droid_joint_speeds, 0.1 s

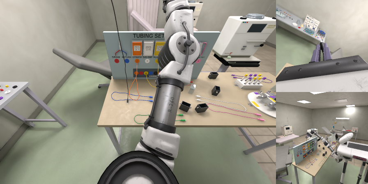R joints 27 119 -67 35 -18 91 -93, 806 142 651, -6 96 -27, 75 22 62, 11. Torso joints 681. Base. Head 0 45. Camera 252 0 625, 71 0 -71, 0 -100 0

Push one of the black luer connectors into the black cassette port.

[0.06, -0.04, 0.38, 0.16, 0.25, -0.93, 0.40, 1.00, 0.000, 0.000, 0.000, 0.00, 0.00, 0.00]
